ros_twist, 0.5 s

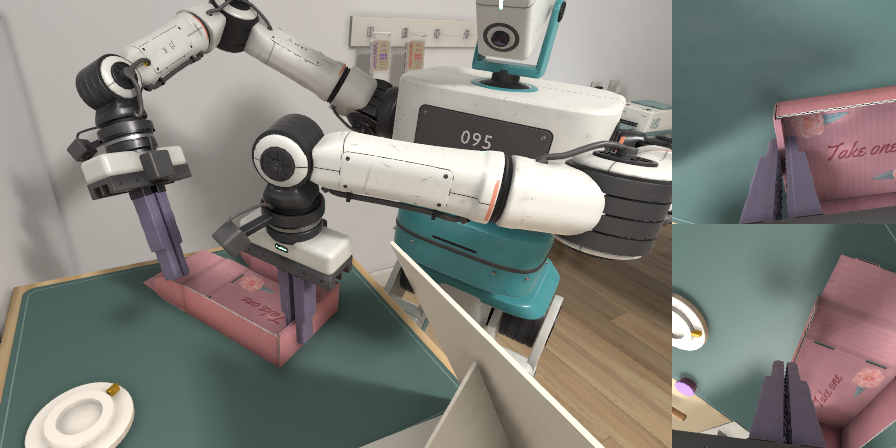R 514 -261 81, 8 47 -88, -97 -18 -19, 3. L 453 -85 32, -9 0 -100, 7 -100 0, 5. Base. Camera 779 184 433, -72 -49 -49, -59 80 6

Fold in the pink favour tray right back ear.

right_twist: {linear: {x: 0.034, y: -0.034, z: 0.003}, angular: {x: -0.20, y: -0.60, z: 0.33}}
right_gripper: {position: 0.000}
left_twist: {linear: {x: 0.000, y: 0.000, z: -0.004}, angular: {x: 0.00, y: 0.00, z: 0.00}}
left_gripper: {position: 0.000}
cmd_vel: {linear: {x: 0.000, y: 0.000}, angular: {z: 0.000}}
